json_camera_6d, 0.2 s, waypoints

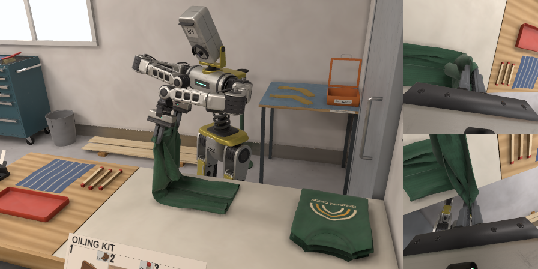R -120 -53 1683, -15 88 45, -91 -30 28, 6. L -191 24 1518, -24 95 22, -91 -30 28, 6. Base. Camera 1729, -4 -91 -40
{"right": {"position": [-0.120, -0.053, 1.683], "rotation": [-0.383, 0.373, -0.845, -0.912, -0.298, 0.282], "gripper": 0.006}, "left": {"position": [-0.191, 0.024, 1.518], "rotation": [-0.331, 0.128, -0.935, -0.912, -0.299, 0.282], "gripper": 0.006}, "base": [0.000, 0.000, 0.000]}

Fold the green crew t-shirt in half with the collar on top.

{"right": {"position": [-0.119, -0.053, 1.683], "rotation": [-0.382, 0.372, -0.846, -0.913, -0.297, 0.281], "gripper": 0.004}, "left": {"position": [-0.191, 0.024, 1.517], "rotation": [-0.331, 0.128, -0.935, -0.912, -0.297, 0.282], "gripper": 0.005}, "base": [0.000, 0.000, 0.000]}
